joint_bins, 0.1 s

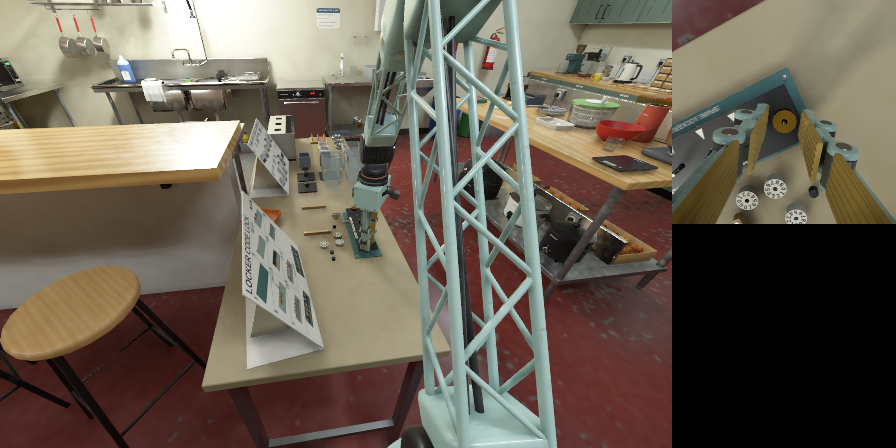R joints 27 35 113 0 32 119, 646 -320 58, 0 0 -100, -55 84 0, 37. Torso joints 34. Base. Head -31 36. Camera 55 165 680, 69 -41 -59, -51 -86 0

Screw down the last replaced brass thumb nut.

128 128 128 128 128 96 54 128 128 128 128 128 128
